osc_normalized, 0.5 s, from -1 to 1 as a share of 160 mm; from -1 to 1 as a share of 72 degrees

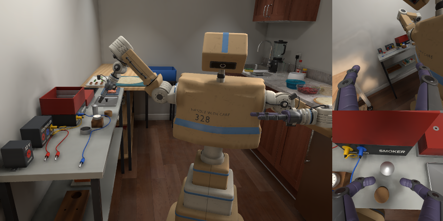R -67 -691 92, 18 -50 -84, -94 -34 0, 51, tips 0 -34 132, 0 33 132. L 258 151 215, 7 -99 -7, -96 -5 -27, 126, tips 0 75 146, 0 -74 147. Base. Camera 1151 4 525, -92 -22 -34, -24 97 3

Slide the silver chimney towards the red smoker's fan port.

[0.034, -0.099, -0.167, 0.000, 0.000, 0.000, 0.20, 0.000, 0.000, 0.000, 0.000, 0.000, 0.000, 0.000, 0.000, 0.000, 0.000, 0.000, 0.000, -1.00, 0.000, 0.000, 0.000, 0.000, 0.000, 0.000, 0.000, 0.000, 0.000]
